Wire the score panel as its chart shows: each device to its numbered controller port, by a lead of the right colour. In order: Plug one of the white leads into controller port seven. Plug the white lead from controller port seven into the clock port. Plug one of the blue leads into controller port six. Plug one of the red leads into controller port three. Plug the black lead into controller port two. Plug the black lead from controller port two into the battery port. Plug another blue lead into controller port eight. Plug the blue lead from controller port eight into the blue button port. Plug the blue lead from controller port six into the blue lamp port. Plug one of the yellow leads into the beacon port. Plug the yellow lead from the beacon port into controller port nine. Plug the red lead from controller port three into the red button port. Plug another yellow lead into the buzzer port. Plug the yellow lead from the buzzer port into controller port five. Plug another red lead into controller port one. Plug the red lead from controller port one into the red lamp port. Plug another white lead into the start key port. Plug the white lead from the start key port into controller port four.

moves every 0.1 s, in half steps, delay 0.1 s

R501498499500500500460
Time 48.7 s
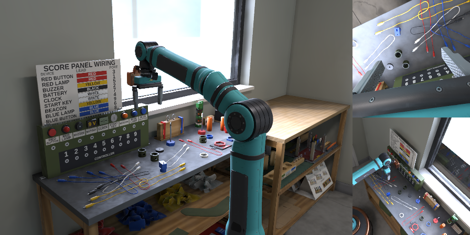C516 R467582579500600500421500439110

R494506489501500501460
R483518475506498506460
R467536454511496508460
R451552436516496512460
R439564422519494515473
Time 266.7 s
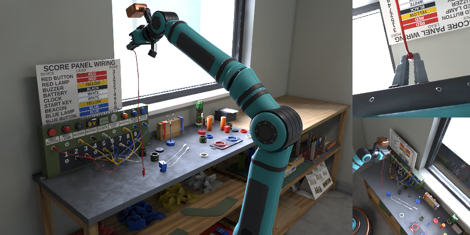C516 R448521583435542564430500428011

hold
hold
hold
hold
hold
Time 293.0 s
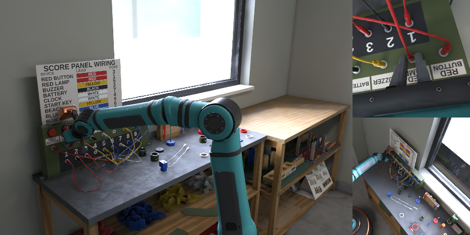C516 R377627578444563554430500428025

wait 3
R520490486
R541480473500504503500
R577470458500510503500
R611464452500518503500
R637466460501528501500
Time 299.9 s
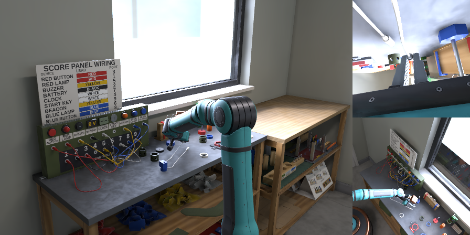C516 R508651659527558577406500534010

R466376409500468500500
R460380406500462500500
R449388400500458500500
R439396396501454501500
R426408395501450501500
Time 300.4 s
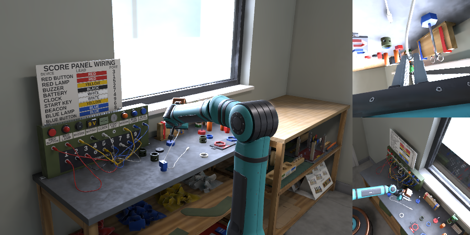C516 R501629642510558581401500512010

R418420392501448501500
R408432394500446500500
R404446395500446500500
R395460398499446501500
R390476398500444503500
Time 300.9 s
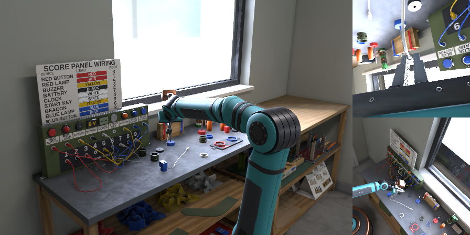C516 R483615621481557580403501476010

R378494401500444503500
R371510406500444503500
R364524419499446501500
R358536437499446501500
R358548471499452501500
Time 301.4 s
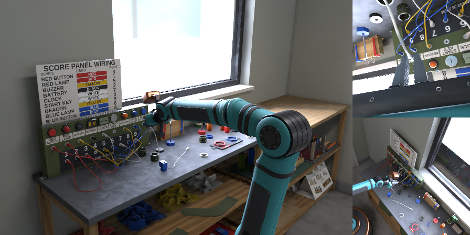C516 R460616604455557569417500445010

R360556506499458501500
R366554543499468501500
R374548567500478500500
R388536578
R402524578
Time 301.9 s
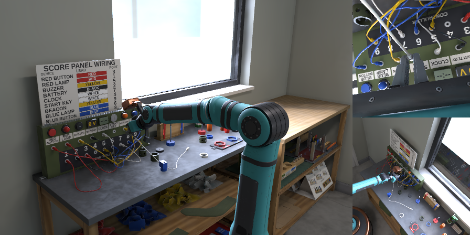C516 R435625611442558558430500429010

R427512563
R450504546
R472500526
hold
R496498504
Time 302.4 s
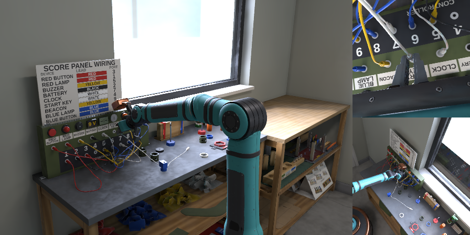C516 R425627620441557557430500428010

hold
hold
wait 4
R503498500
hold
hold
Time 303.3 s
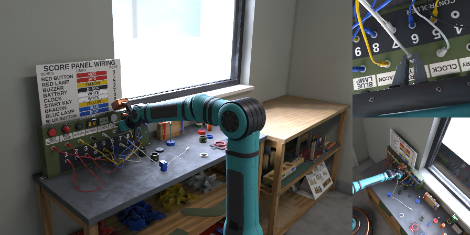C516 R425627620441557557430500428010

hold
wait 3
R494496506
R487496513
R480498517
R479498519
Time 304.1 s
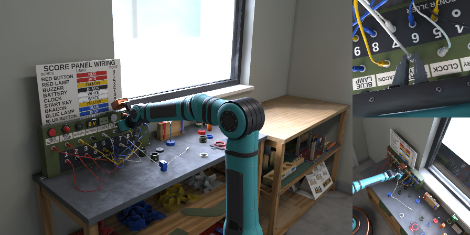C516 R424627621441557557430500428010

R479496519
R483494517
R485494516
hold
R496498504
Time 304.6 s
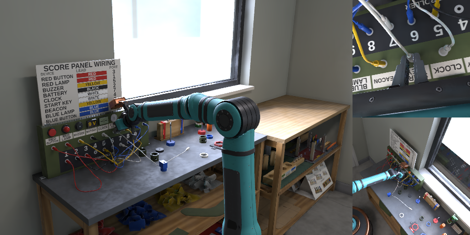C516 R421627624442558557430500428010

R503496497
R504496496
hold
hold
hold
R504496496499500501515
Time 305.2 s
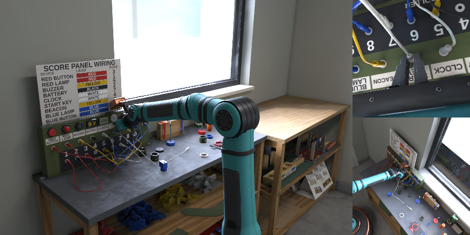C516 R421627624441557557430500428010

hold
hold
hold
hold
hold
R518490484
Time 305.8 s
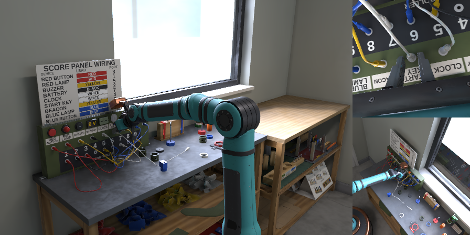C516 R421627624441558557430499428025

R538480470500504500500
R570470451500512500500
R597462438501520501500
R614466437501530499500
R621474447501538499500
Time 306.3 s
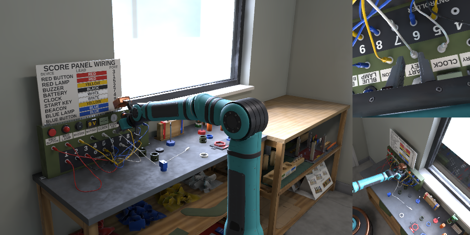C516 R429624618443557559427499431025

R625484468501546499500
R629494494500550500500
R632502519500554500500
R635510539500554500500
R637516557500556500500
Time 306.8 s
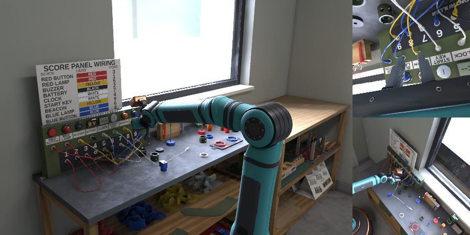C516 R454622613464557573410499456025

R635522570501556499500
R636526581501556499500
R633528587500554497500
R631534589500554497500
R627538587500554497500
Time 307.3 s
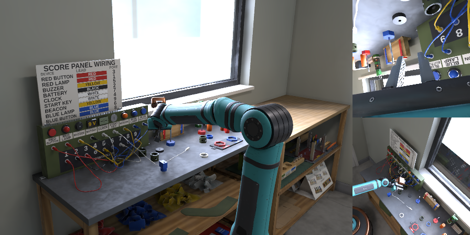C516 R478627627490558581401499489025

R621546582501556499500
R613556576501556499500
R604566568501556499500
R594576558501554499500
R580580547500550500500
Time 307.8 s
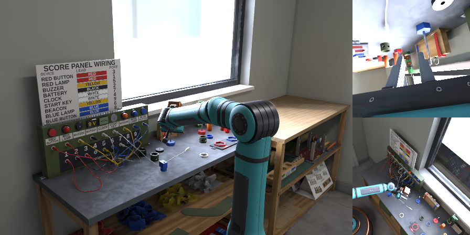C516 R500636641518558580403499523025

R566578536499546499500
R547566523499536499500
R530548515500526497500
R516530507
R507514501501508499500
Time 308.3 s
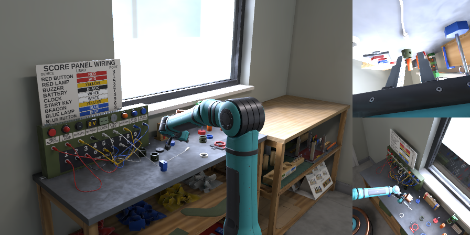C516 R510649647538558572411499546025

hold
R501500499500502500500
hold
hold
R507510513
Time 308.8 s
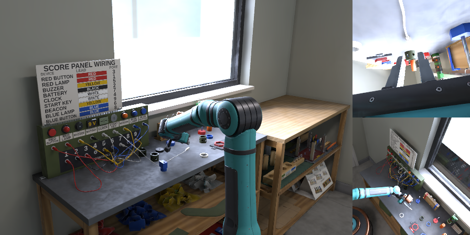C516 R511650647540557572413500549025

R515522525500498500500
R519542532
R519552529
R513550518500498500500
R507542510
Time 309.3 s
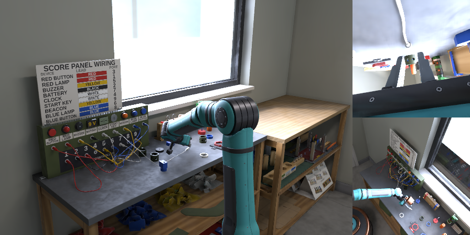C516 R513656652539558572412500548025

R503524503
hold
hold
R500500497500500500475
hold
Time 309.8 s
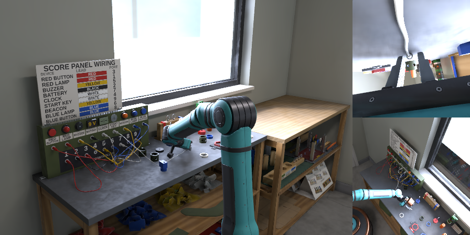C516 R514661653539558572412500547025

hold
hold
hold
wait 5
R493476490500498500500
R487452479500494500500
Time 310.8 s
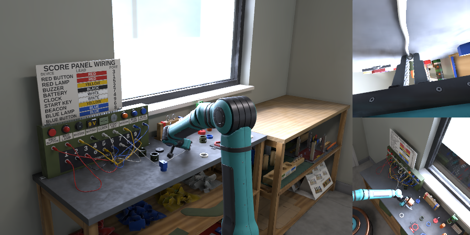C516 R514661653539558572412500547010

R475416465500488500500
R465390452501480501500
R454374441501472501500
R444368434501466501500
R435372429500460500500
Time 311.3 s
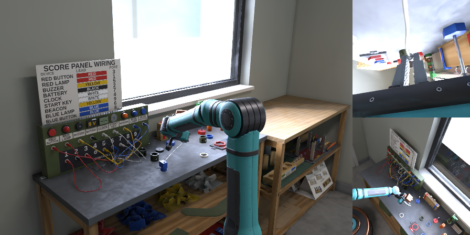C516 R507643645529558576407500536010

R427378423501456499500
R420388419503450500500
R414396414504448501500
R407406409504446501500
R401416407506446500500
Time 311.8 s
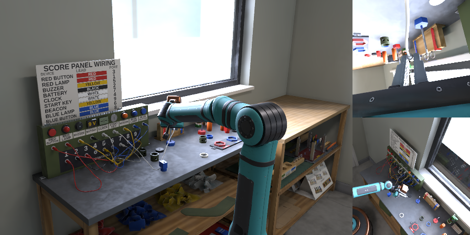C516 R492622630506556582400500507010

R395428404507446498500
R392440401508446497500
R390454398510446496500
R390468396513446493500
R389482393515448490500
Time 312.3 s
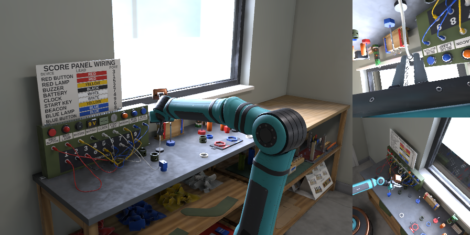C516 R472611612479552583404504473010

R388494391517450488500
R388508391520452486500
R389520393521452484500
R392536396524454484500
R395550398525456483500
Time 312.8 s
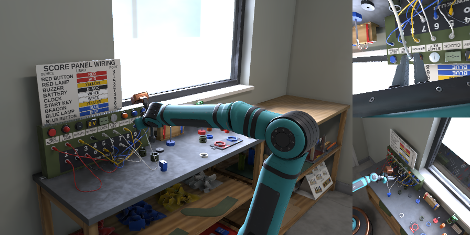C516 R454611595461545580415516449010

R398568407527460481500
R401586418528464480500
R400598445525470483500
R398602476521478487500
R396598516514484491500
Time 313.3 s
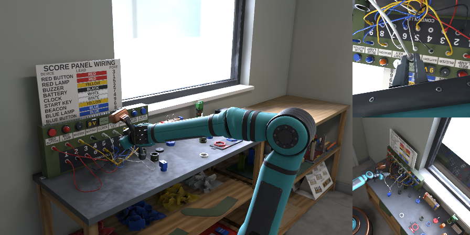C516 R435625580448538577432536436010

R396592550
R399586572
R404582582
R409570582
R416556575
